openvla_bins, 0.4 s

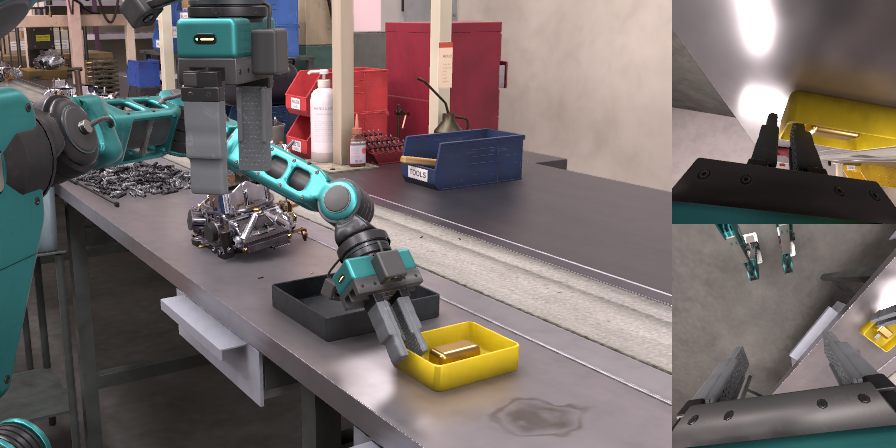R -86 -48 723, 1 97 24, 26 -24 94, 94. L 87 152 1038, 35 84 -41, 87 -13 48, 18. Camera 437, -1 -97 -24

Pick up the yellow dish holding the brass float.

128 128 128 128 128 128 255 128 128 128 128 128 128 0
